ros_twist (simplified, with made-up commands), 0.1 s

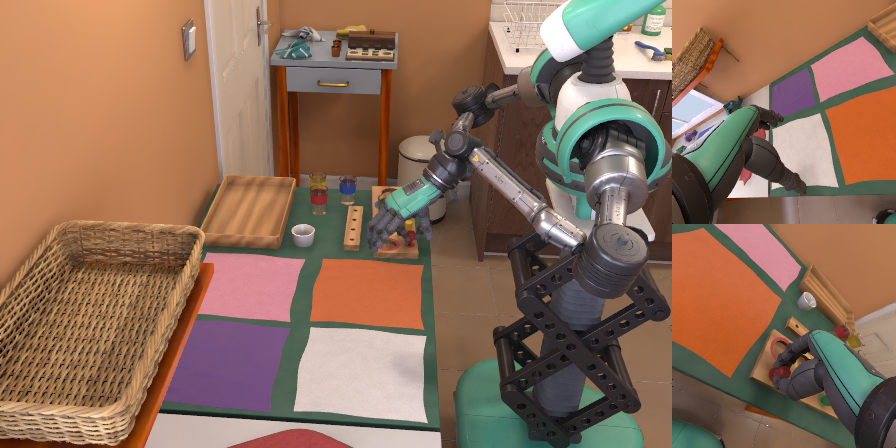R 399 -35 831, -2 -4 -100, 100 1 -2, 10, tips 15 32 124, 24 54 125, 6 60 126, -10 43 56, -22 42 51. L 426 305 1035, 0 0 -100, -95 -30 0, 96, tips 15 12 123, 21 -106 124, 4 -106 125, -13 -107 122, -28 -104 102. Base. Camera 437 1499 1782, 8 -85 -52, -99 -10 1

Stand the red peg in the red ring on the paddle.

right_twist: {linear: {x: 0.001, y: 0.001, z: -0.020}, angular: {x: 0.00, y: 0.00, z: 0.00}}
right_gripper: {position: 0.000}
right_thumb: {thumb_x: 0.000, thumb_y: 0.000, thumb_z: 0.000}
right_index: {index_x: 0.000, index_y: 0.000, index_z: 0.000}
right_middle: {middle_x: 0.000, middle_y: 0.000, middle_z: 0.000}
right_ring: {ring_x: 0.000, ring_y: 0.000, ring_z: 0.000}
right_little: {little_x: 0.000, little_y: 0.000, little_z: 0.000}
left_twist: {linear: {x: 0.000, y: 0.000, z: 0.000}, angular: {x: 0.00, y: 0.00, z: 0.00}}
left_gripper: {position: 0.096}
left_thumb: {thumb_x: 0.000, thumb_y: 0.000, thumb_z: 0.000}
left_index: {index_x: 0.000, index_y: 0.000, index_z: 0.000}
left_middle: {middle_x: 0.000, middle_y: 0.000, middle_z: 0.000}
left_ring: {ring_x: 0.000, ring_y: 0.000, ring_z: 0.000}
left_little: {little_x: 0.000, little_y: 0.000, little_z: 0.000}
cmd_vel: {linear: {x: 0.000, y: 0.000}, angular: {z: 0.00}}
